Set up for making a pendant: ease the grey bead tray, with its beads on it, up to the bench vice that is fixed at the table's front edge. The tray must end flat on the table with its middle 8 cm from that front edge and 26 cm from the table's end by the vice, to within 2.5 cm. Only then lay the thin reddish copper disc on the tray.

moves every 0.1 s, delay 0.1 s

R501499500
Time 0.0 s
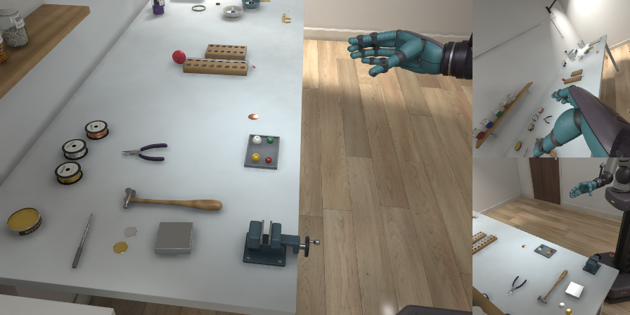C539 R563590435403524491490501600096t515488623i521606624m504606625r487607622l472604602e641499398

Rm500498500
Ri498500500m500481499r500489501l500498501
Ri496500500m500456485r500458494l502476507
R501500500i495500500m502446462r502437467l506446496
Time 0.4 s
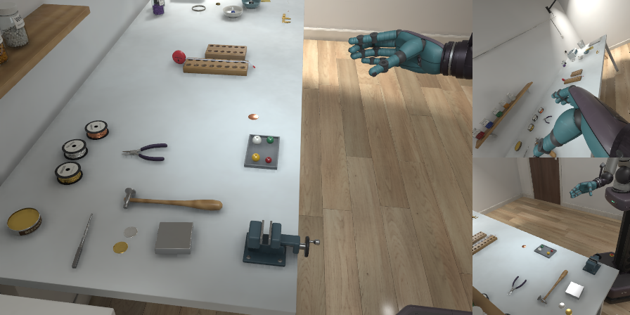C539 R563590435403524491491501600096t515488623i520606624m504593625r487598623l472602604e641499398

Rm502461457r503451448l507440468
Ri498500500m502484471r502479458l505464455
Rl501490466
Rm500499494l500501485
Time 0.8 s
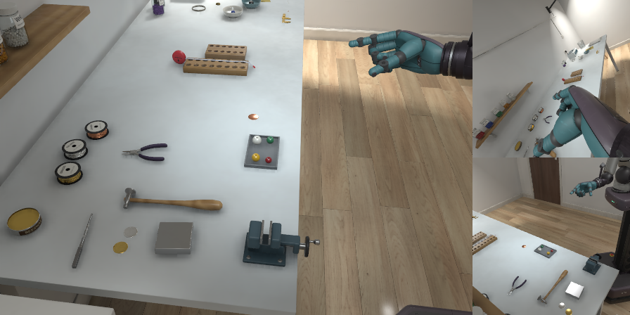C539 R563590435403524491490501600071t515488623i516605624m506544580r490539572l479538569e641499398

Rm500500495r500500498
R500501502501500499500r500500498l500501497
R497504506504500497500r500500498
R491509514508500492500r500500498
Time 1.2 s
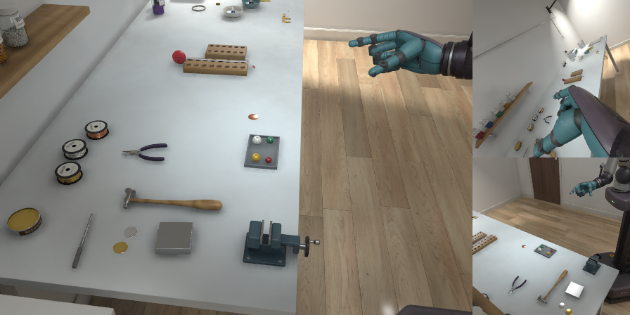C539 R563591435403524491490500600072t515488623i515606624m506544574r490539569l478539560e640499398

R484516523513500487500
R476524532519499480500r500501499l501500500
R469532541524498473500r500501499
R464538546528496468500
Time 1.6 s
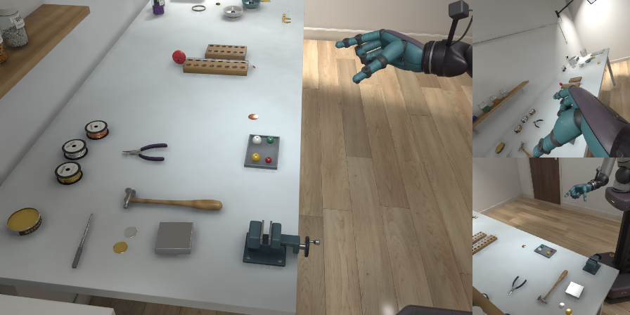C539 R557597443409541495489486598072t515488623i515606624m506544574r490540567l479539560e634500402

R462542549529495464500
R462545549529493462500
R462547547528491462500
R463549545526488461500e443533502
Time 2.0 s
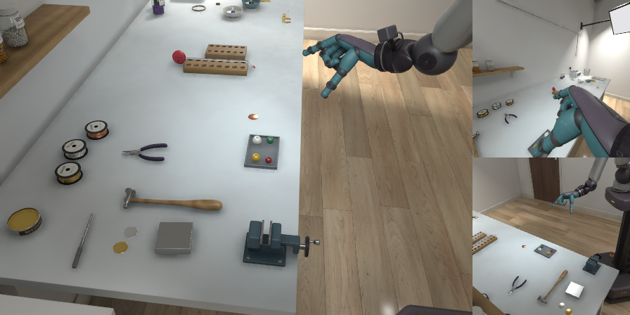C539 R545613460432573509472463588072t515488623i515606624m506544574r490540567l479539560e618506407

R464550542524485461500e442537499
R466551540523482461500
R469553537521480461500
R471555535520477462500
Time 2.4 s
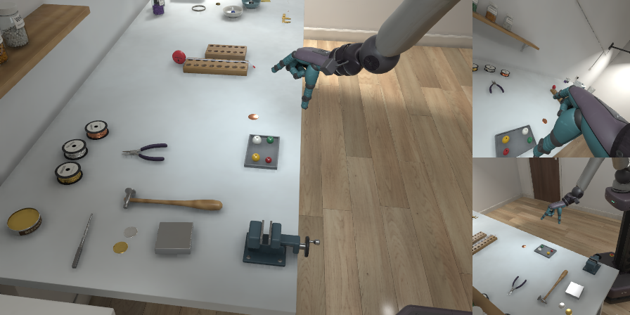C539 R534631474467591523440461569072t515488623i515606624m506544574r490540567l479539560e600518408

R473557532518474464500
R477557528517473467500
R481555524515472470500
R486549517512474475500
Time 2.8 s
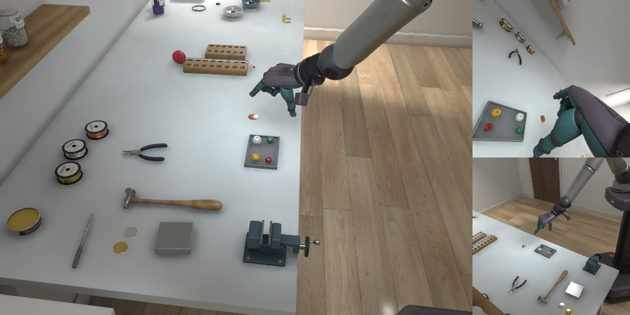C539 R526650485497593537411481541072t515488623i515606624m506544574r490540567l479539560e585534413

R490541513510477480500
R494531509506483487500
R496522506
R499513504501496498500
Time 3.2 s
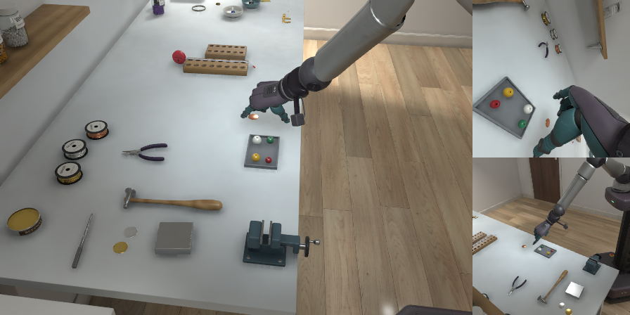C539 R522663490507588547401499516072t515488623i515606624m506544574r490540567l479539560e581546421

hold
R501502500
R501500500
hold
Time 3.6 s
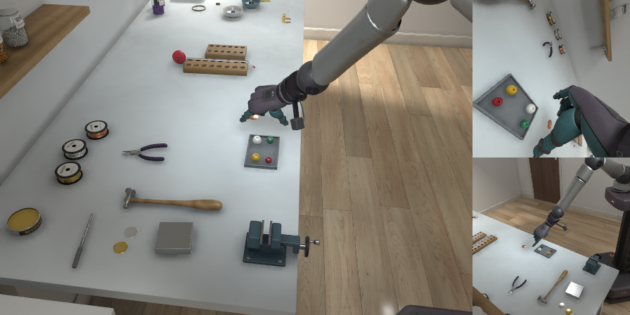C539 R522666491507588548401500514072t515488623i515606624m506544574r490540567l479539560e580549424

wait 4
R502498499
hold
hold
R502499500
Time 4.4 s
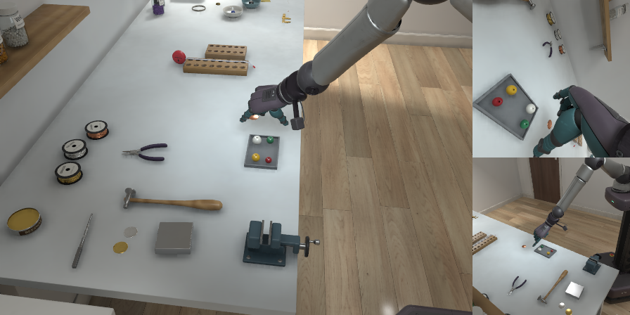C539 R522666491507588548401500514072t515488623i515606624m506544574r490540567l479539560e580549424

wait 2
R502500500
R503506500
R505514501
R505526501
R504533501
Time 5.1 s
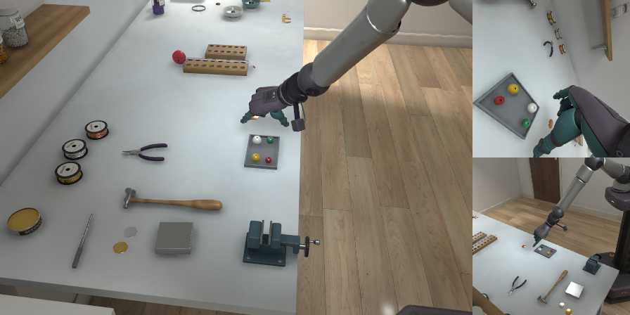C539 R522667491507588548401500514072t515488623i515606624m506544574r490540567l479539560e580550424

R503534500
R502529500
R502519500
R502511500
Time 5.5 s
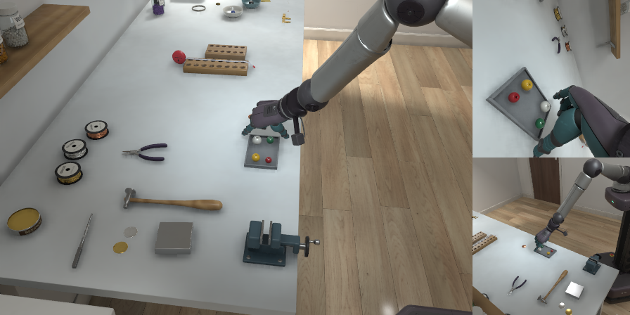C539 R523678491507588548401500514072t515488623i515606624m506544574r490540567l479539560e576559424

R501505499
hold
hold
hold
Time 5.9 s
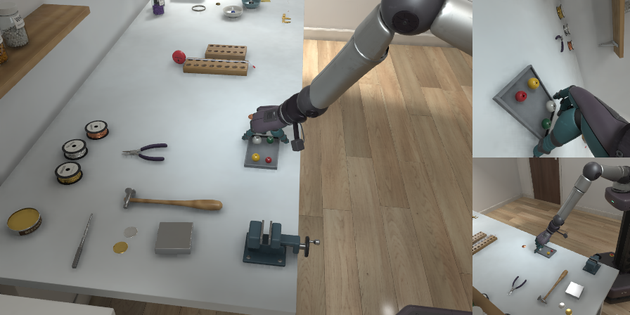C539 R523682491507588548401500514072t515488623i515606624m506544574r490540567l479539560e575562424

R501499500t500505501i500496501
hold
Rt500507501i500494501
Rt500507501i500492501
Rt500506500
Rt500504500i500497500
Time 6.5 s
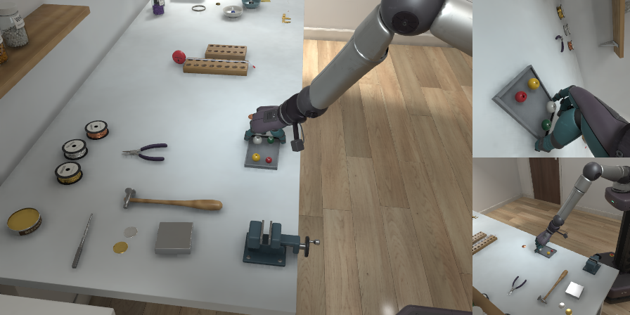C539 R523682491507588548401500514059t515496625i515597625m506544574r490540567l479539560e575562424

Rt500503501i500496501r500500499
Rt500508502i500491502m500500497r500500497l500500498
Rt500512502i500487502
R501499497m500500497r500500497l501500497
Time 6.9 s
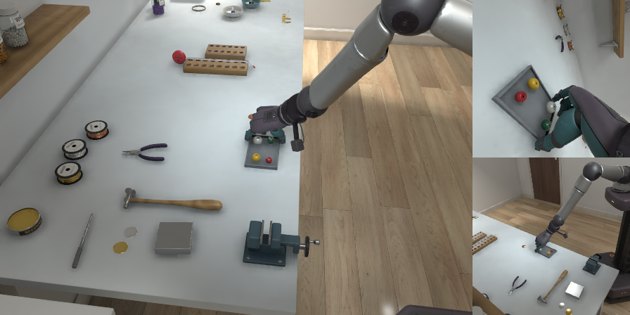C539 R523682491507588548401500514058t515497625i515596626m506544573r490540565l479539558e575562424

R501499494t500512501i500489501m500500497r500500497
R501499488m500500497r500500497l501500498
R500499481m500500497r500500497l500500498
R500499473
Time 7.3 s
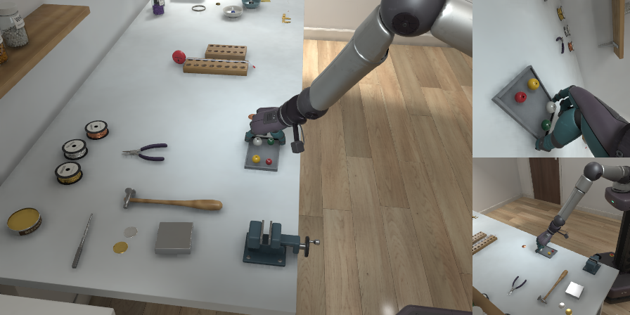C539 R523682489507588548401500514057t515497625i515595626m506544569r490540561l479540555e575562422

R499499467m500500497r500501497l500500498
R499499463
R499499462501501500500m500500497r500501498l500501498
R500499460
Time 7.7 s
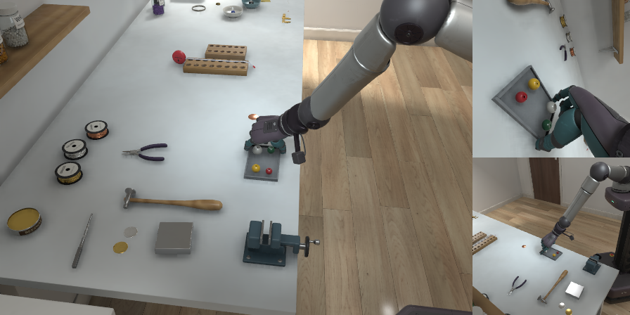C539 R522682478507588548401500514057t515497625i515595626m506544566r490540558l479540553e572561413

R500499460m500501498r500501498l500501498
R501499460500500500500
R500499460
R501499460r499502499l500501500
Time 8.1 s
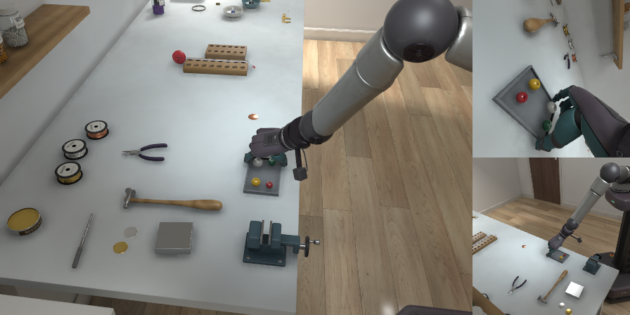C539 R522682465507587548401500514058t515497625i515596626m506545563r490541556l478541551e569561399

R500499460
R500499460
R501499461
R501499462
